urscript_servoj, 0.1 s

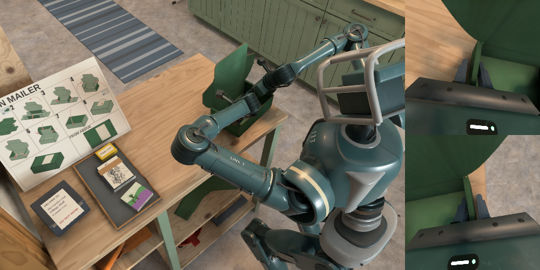R joints 111 38 -108 120 -117 72 -99, 499 -116 879, 62 3 -79, 12 -99 6, 20. L joints 115 31 -110 122 -113 77 -79, 473 96 884, 60 5 -80, 10 -100 1, 23. Torso joints 243. Base. Camera -89 662 1761, 48 -41 -77, -67 -75 -2
servoj([1.9321, 0.6653, -1.8856, 2.0990, -2.0504, 1.2524, -1.7247]) # right
rq_move(209) # right
servoj([2.0130, 0.5409, -1.9207, 2.1272, -1.9705, 1.3389, -1.3835]) # left
rq_move(201) # left
set_torso([0.243])
set_base([0.000, 0.000, 0.0000])

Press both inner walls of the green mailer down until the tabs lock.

servoj([1.9269, 0.6835, -1.8629, 2.0855, -2.0183, 1.2182, -1.7377]) # right
servoj([2.0123, 0.5414, -1.9213, 2.1271, -1.9716, 1.3384, -1.3831]) # left
set_base([0.000, 0.000, -0.0002])
